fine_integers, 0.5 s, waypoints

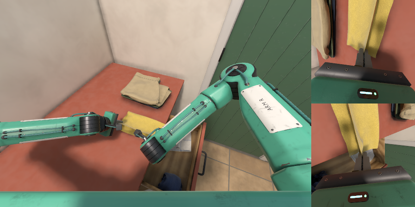R 424 -31 857, 59 -19 -79, 73 -30 62, 2. L 514 197 857, 55 -30 -78, -73 29 -62, 2. Base. Head 0 48. Camera 134 2 1444, 67 0 -75, 0 -100 0
42352,-3066,85651,21188,14427,5451,176,51367,19712,85672,-14858,22609,-8402,176,0,0,0,-15,8387

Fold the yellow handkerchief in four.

42098,-2995,85275,21183,14425,5459,3,51196,19686,85247,-14857,22606,-8409,3,-3,-10,2,-27,8387
